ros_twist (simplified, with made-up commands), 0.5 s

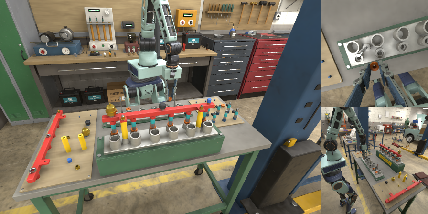R 381 -21 89, 0 0 -100, -25 -97 0, 24. Base. Camera 1110 -516 567, -73 43 -54, 49 87 3

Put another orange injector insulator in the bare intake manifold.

twist: {linear: {x: -0.030, y: -0.231, z: 0.004}, angular: {x: 0.00, y: 0.00, z: 0.00}}
gripper: {position: 0.019}
cmd_vel: {linear: {x: 0.000, y: 0.000}, angular: {z: 0.000}}
